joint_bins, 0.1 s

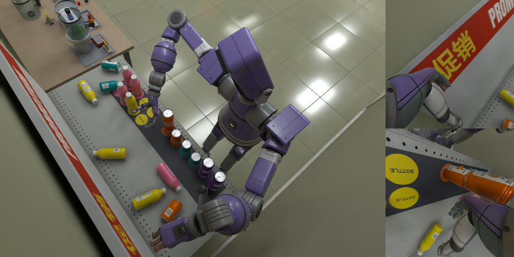R joints 62 104 -82 133 -108 13 80, 365 -329 135, 91 -12 -40, -13 84 -53, 76, tips 14 2 124, 21 92 126, 4 92 125, -12 92 122. L joints 85 23 -18 84 42 -104 3, 578 197 400, 16 -1 -99, -93 33 -15, 77, tips 15 -1 125, 21 -93 125, 4 -92 125, -13 -93 121. Torso joints 531. Base. Camera 572 218 1214, -32 -28 -90, -77 64 7

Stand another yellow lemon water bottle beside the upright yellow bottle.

128 118 135 126 128 144 122 201 128 128 128 128 128 128 128 128 128 128 128 128 127 128 128 128 128 129 128 204 128 128 128 128 128 128 128 128 128 128 128 128 129 128 128 128
